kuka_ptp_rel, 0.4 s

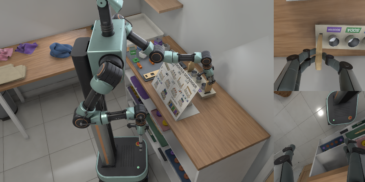R joints -40 8 135 0 -95 -80, 206 -281 91, 0 -11 -99, 9 99 -11, 126, tips 0 -75 146, 12 74 147, -12 74 147. L joints 46 -10 47 -12 -77 -66, 697 157 150, 27 6 -96, -30 96 -2, 8, tips 0 13 145, 12 -13 146, -12 -12 146. Torso joints 881. Base. Camera 250 -1081 1315, -5 71 -71, 100 1 -6

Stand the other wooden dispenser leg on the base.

R: PTP_REL {A1 0.01, A2 0.14, A3 -0.03, A4 0.12, A5 0.01, A6 0.10}
L: PTP_REL {A1 0.02, A2 0.01, A3 -0.39, A4 -0.02, A5 0.35, A6 0.07}
L: GRIP(0.0)
